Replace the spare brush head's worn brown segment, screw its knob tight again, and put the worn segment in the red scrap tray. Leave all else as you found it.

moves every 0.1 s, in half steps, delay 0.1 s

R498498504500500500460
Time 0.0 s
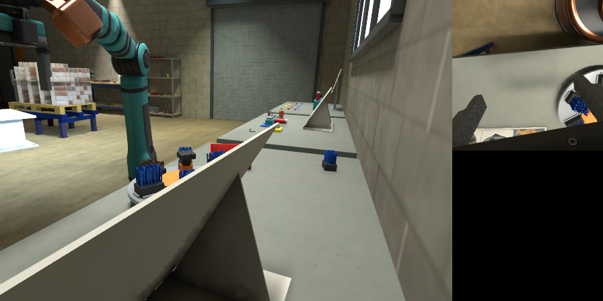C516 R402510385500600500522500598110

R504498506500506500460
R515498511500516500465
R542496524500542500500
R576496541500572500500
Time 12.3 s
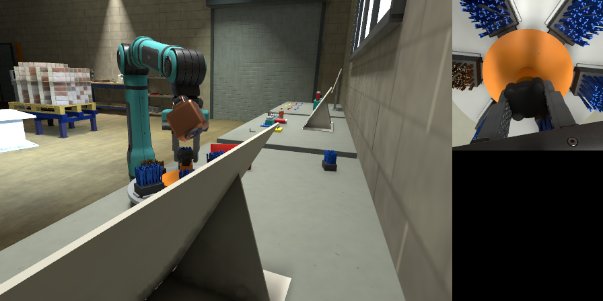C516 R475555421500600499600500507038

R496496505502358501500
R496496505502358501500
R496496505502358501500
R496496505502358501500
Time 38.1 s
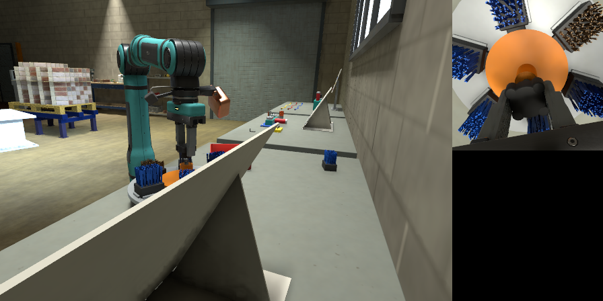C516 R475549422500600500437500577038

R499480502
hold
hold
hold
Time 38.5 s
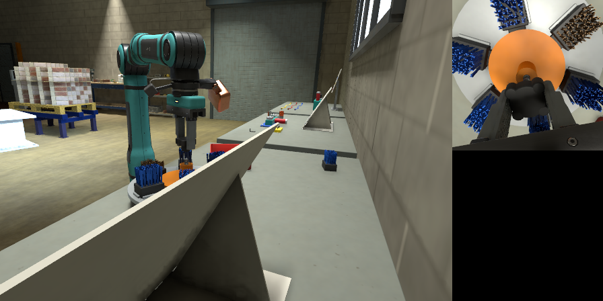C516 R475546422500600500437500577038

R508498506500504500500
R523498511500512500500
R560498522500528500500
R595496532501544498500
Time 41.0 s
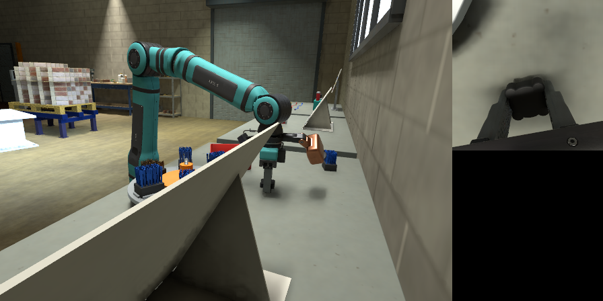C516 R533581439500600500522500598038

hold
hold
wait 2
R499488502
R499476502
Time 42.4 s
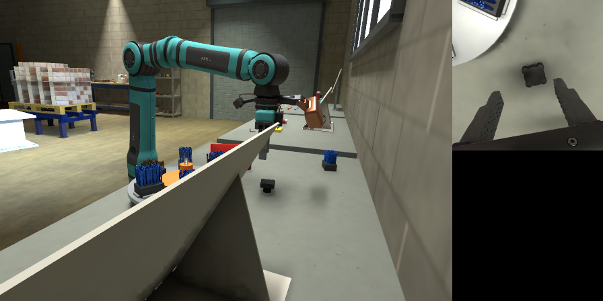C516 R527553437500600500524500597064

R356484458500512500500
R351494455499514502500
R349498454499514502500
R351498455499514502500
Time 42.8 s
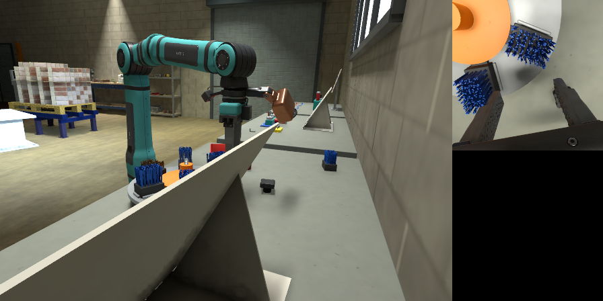C516 R503550430501600500531500595064

R361500458499512502500
R376498463499510502500
R411500473499508502500
R443500484
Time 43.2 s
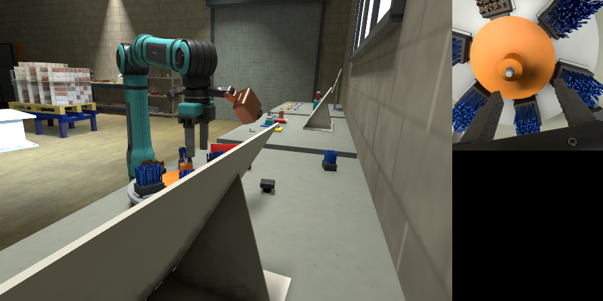C516 R480550423501600500537499593064

hold
R489498499
R496498500
hold
hold
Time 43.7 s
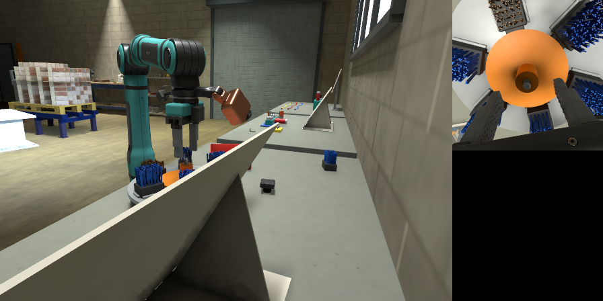C516 R476550422500600500539500592064

hold
R499508502
R499522502
R499544502
R498560504
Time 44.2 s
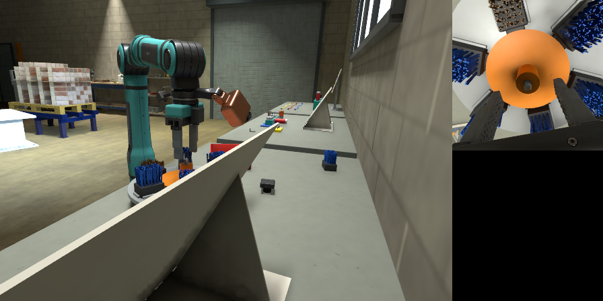C516 R475552421500600500539500592064

R498562504
R498554504
R499534502
R499520502
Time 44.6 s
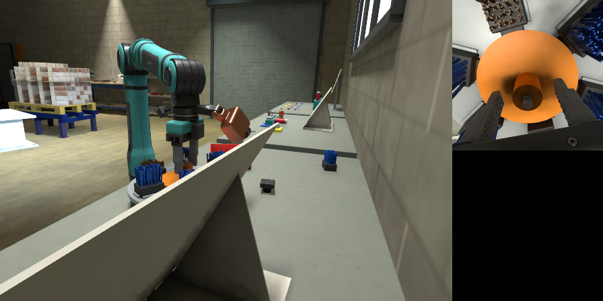C516 R475562421500600500539500592064

hold
hold
hold
R496498503500500500460
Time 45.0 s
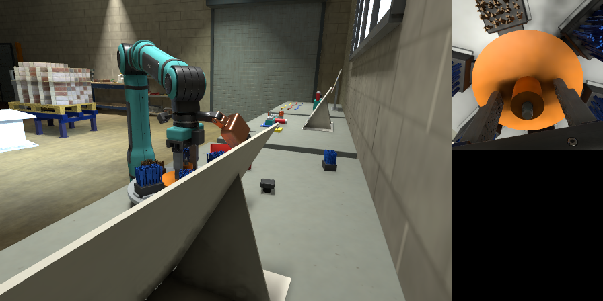C516 R476565421500600500539500592064

R496498503500500500460
R496498503500500500466
R499496502
hold
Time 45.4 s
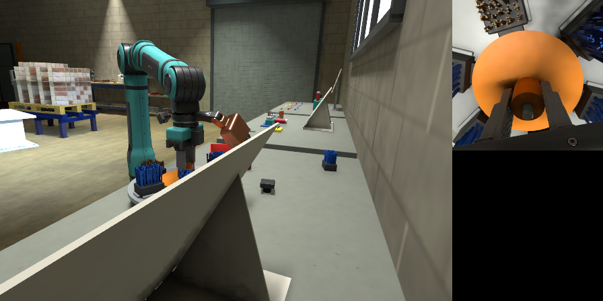C516 R475565421500600500539500592033

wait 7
R498488504
R498478504
R499458502
R499440502
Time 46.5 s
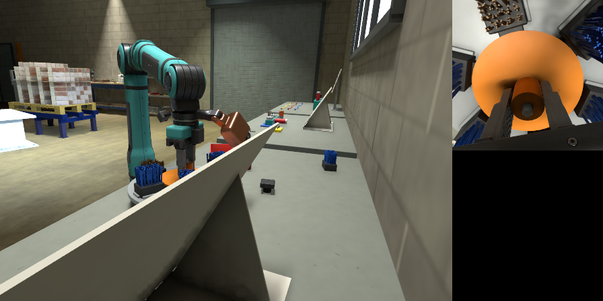C516 R475563422500600500539500592033

R499422502
R497416501
R497426501
R497444501
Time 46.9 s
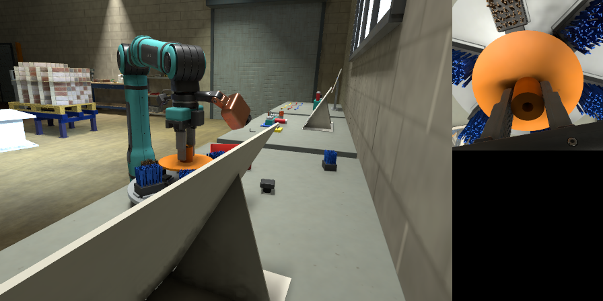C516 R475551421500600500539500592033

R499466502
hold
hold
hold
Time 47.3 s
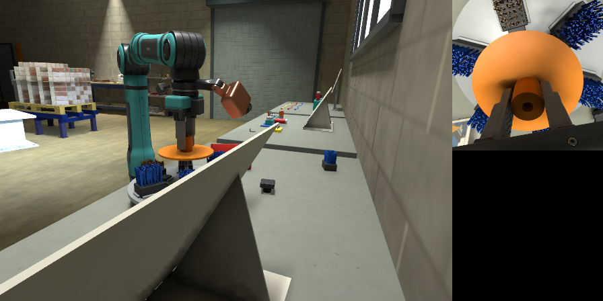C516 R475546421500600500539500592033

R490496493
R476496480
R447496448
R422496418
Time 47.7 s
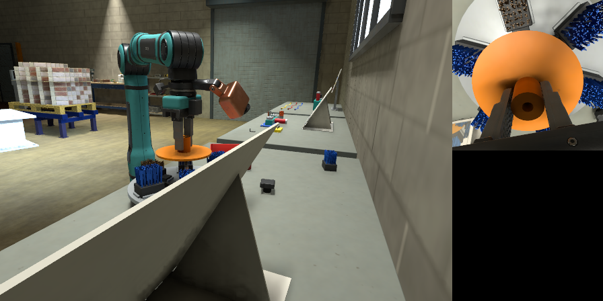C516 R473546419500600500539500592033

R400496394
R390496383
R383496378
R383498378
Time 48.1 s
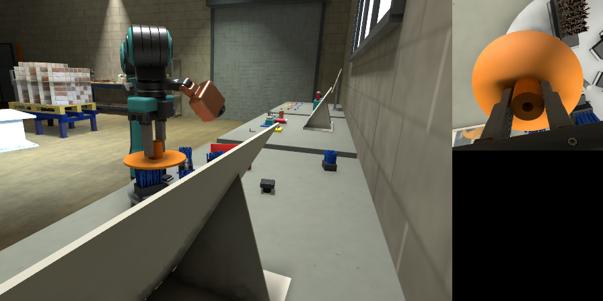C516 R457546402501600500539499592033

R385508379
R392522386
R412552407
R436582434
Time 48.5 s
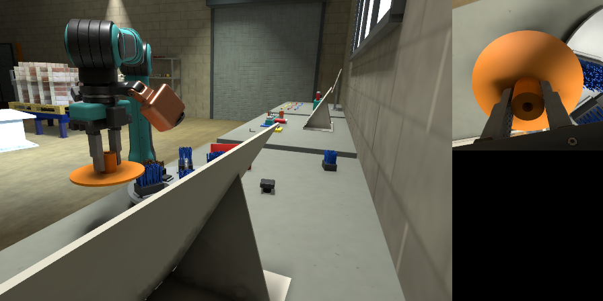C516 R439548381501600500539499592033

R464602465
R482608487
R494602499
R498592504
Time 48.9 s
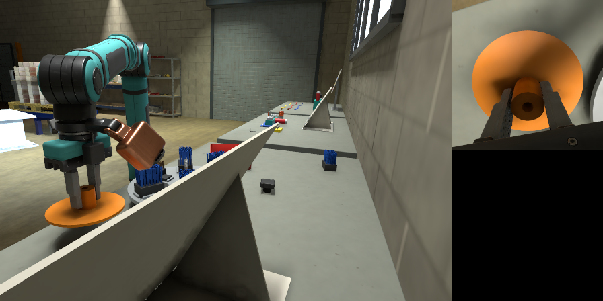C516 R432565375500600500539500592033

R499572502
R499552502
R499530502
hold
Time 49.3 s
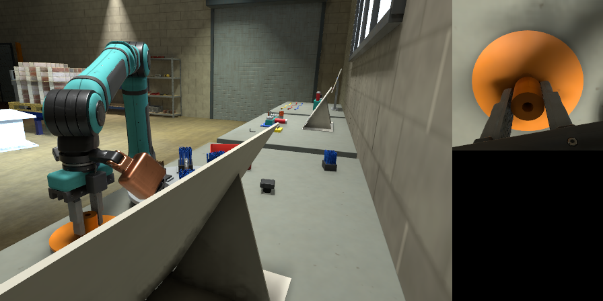C516 R432578375500600500539500592033

R498502504
hold
hold
R499496502
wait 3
R499498502500500500530
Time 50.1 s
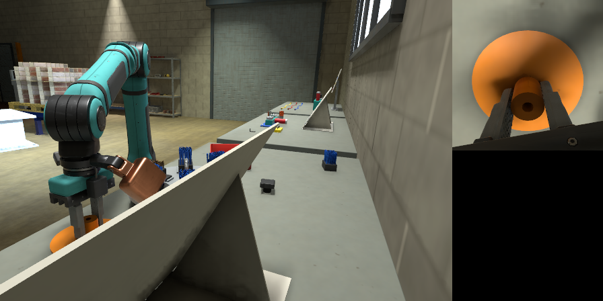C516 R432579375500600500539500592033

hold
hold
hold
hold
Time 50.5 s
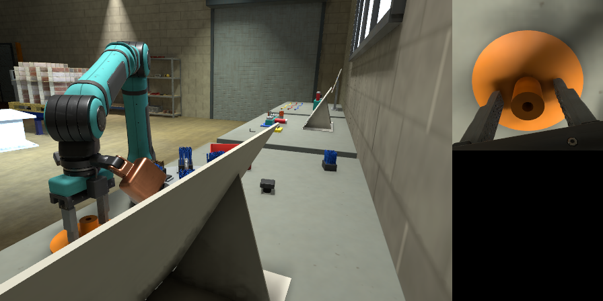C516 R432579375500600500539500592063

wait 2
R499486502
R499472502
R499440502
R499410506
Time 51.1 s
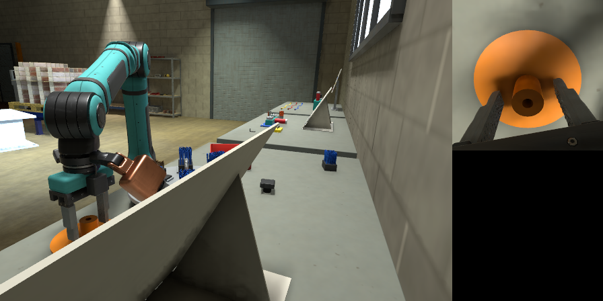C516 R432577375500600500539500592063

R506384520
R512376544
R526388581500498500500
R538412616
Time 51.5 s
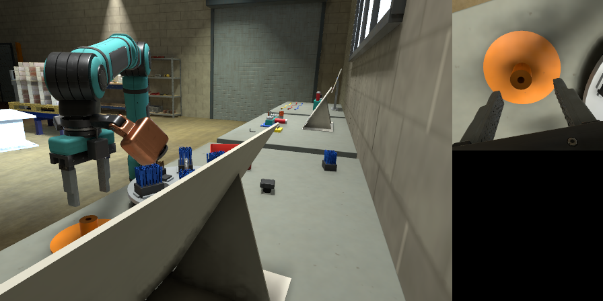C516 R434559379500600500539500592063

R545444641500496500500
R549472652
R549492657
R550498655501498498500
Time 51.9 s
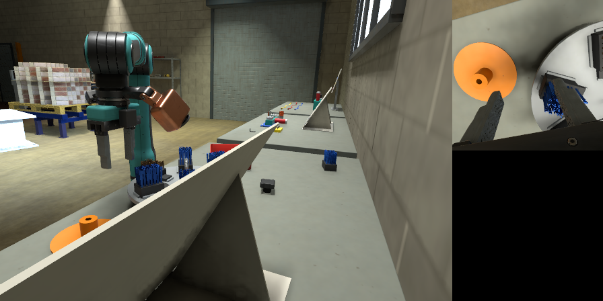C516 R442550401499600499537501593063

R547500647
R543498632501496498500
R531500597
R520500560
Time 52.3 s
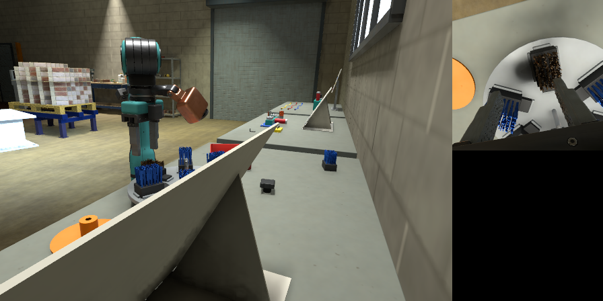C516 R449550423500600499536501593063

R509500528
hold
hold
hold
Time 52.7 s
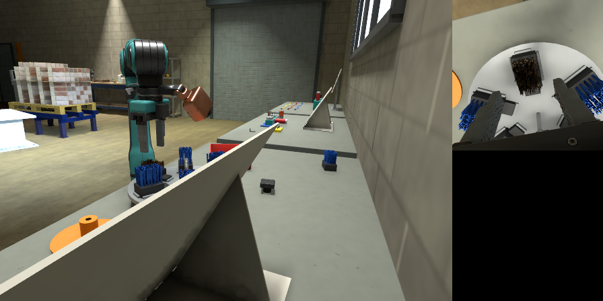C516 R452550431500600500535500594063

hold
hold
R497500501
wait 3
R500506500
R500518500
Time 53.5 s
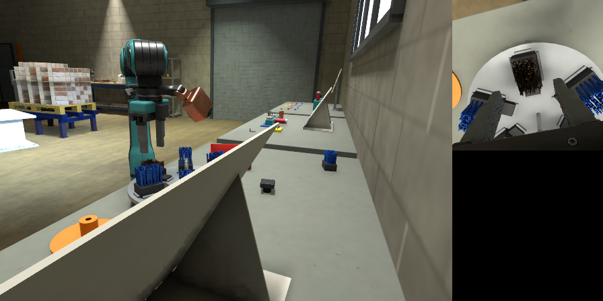C516 R452550431500600500535500594063

R499538502
R497556501
R497566501
R497566501
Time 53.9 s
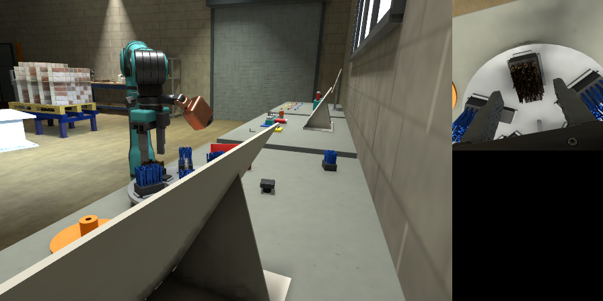C516 R452557430500600500535500594063

R499554502
R499540502
R499526502
R499514502
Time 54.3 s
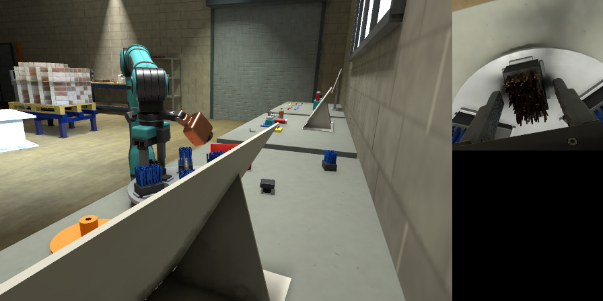C516 R452567430500600500535500594063

hold
hold
hold
R497498501500500500465
hold
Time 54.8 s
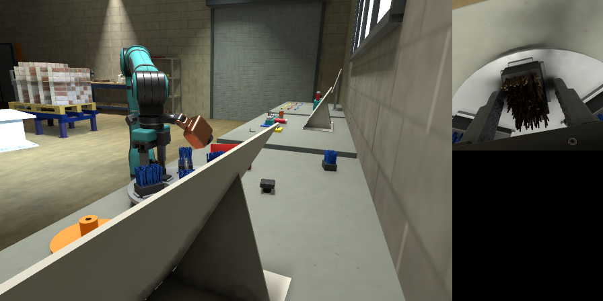C516 R452568430500600500535500594063

hold
hold
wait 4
R499490502
R499478502
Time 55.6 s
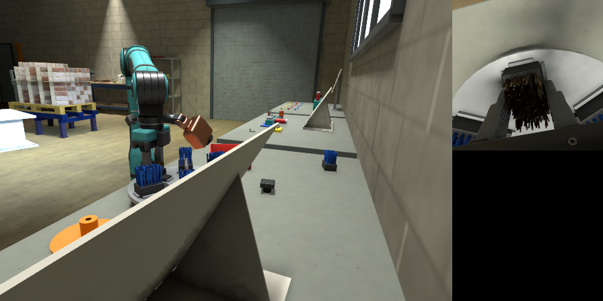C516 R452568430500600500535500594041

R499456502
R499436502
R497416501
R497410501
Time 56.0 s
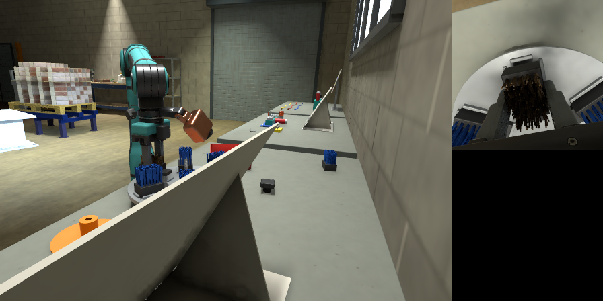C516 R452562430500600500535500594041

R497418501
R499438502
R499462502
hold
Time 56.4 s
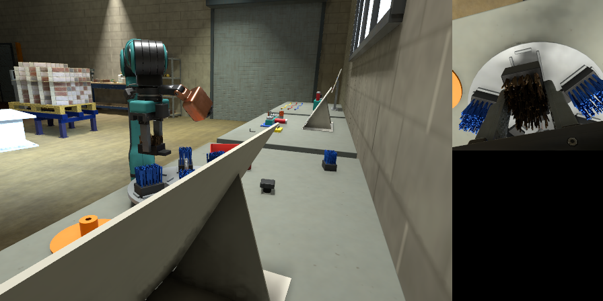C516 R452549430500600500535500594041

hold
hold
hold
R504498511500496500500
R515498525500490500500
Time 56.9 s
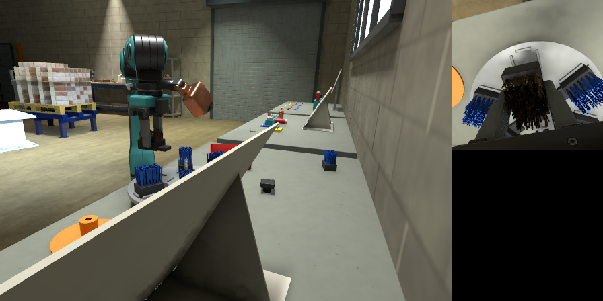C516 R452547430500600500535500594041

R537498558500476500500
R558498588500464500500
R574496615500452500500
R581496627501446498500
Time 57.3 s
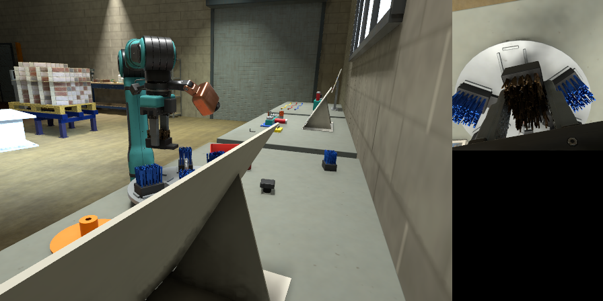C516 R455547436499600500527500596041

R584498631501444498500
R585498629502446496500
R584498626504446497500
R581498623504448497500
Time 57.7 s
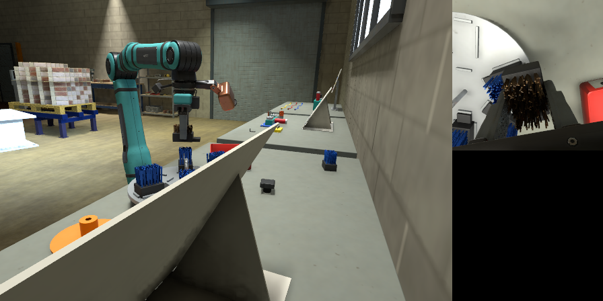C516 R469547456499600499497501600041

R579502622503448499500
R579508622503448499500
R581526623503448499500
R583552624504446497500
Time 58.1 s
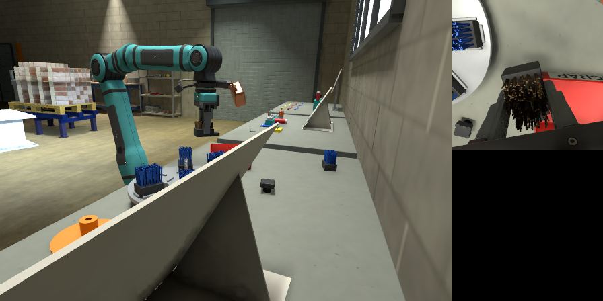C516 R485547479499600499463501593041

R581572623504448497500
R577580617503450499500
R563568599503458499500
R543548567503470499500
